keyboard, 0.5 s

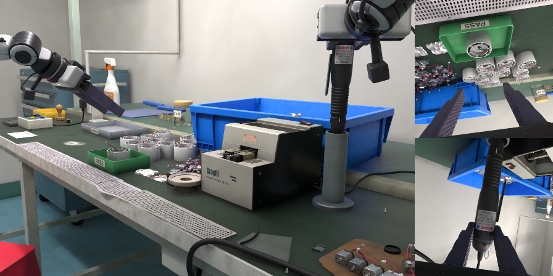R 256 -30 794, 13 17 98, -99 0 13, 37. L -257 135 1098, 61 60 52, -65 0 76, 75. Camera 292, 0 19 98, 100 0 0

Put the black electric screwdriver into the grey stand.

R> f73 x11
